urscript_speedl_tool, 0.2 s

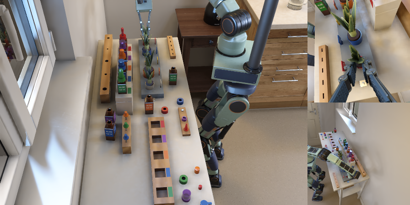R -45 966 1594, 6 83 -56, -100 3 -7, 16. Base. Camera 1067, 0 69 72, 100 0 0

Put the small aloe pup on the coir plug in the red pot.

speedl(in_tool([-0.027, 0.000, 0.041, 0.00, 0.00, 0.00]), a=5)
rq_move(229)
set_base([0.000, 0.000, 0.00])
